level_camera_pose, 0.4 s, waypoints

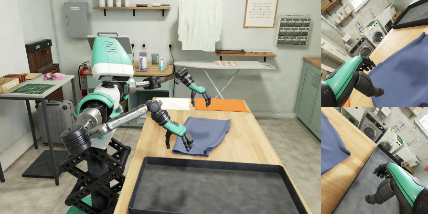R 78 591 1033, 3 100 0, 100 -3 -9, 71, tips 15 4 124, 21 90 125, 4 90 126, -12 90 122, -28 90 109. L 242 580 1513, 16 98 -8, -85 18 49, 71, tips 15 -4 125, 21 -90 125, 4 -89 125, -12 -90 122, -28 -92 108. Base. Camera 879, 0 37 93, 100 0 0
R519648508503600500600497491071t500500500i500500500m500500500r500500500l500500500 L561645628516598492415518549071t500500500i500500500m500500500r500500500l500500500 B500500500

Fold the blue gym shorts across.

R503664490491600500599509492071l500502500
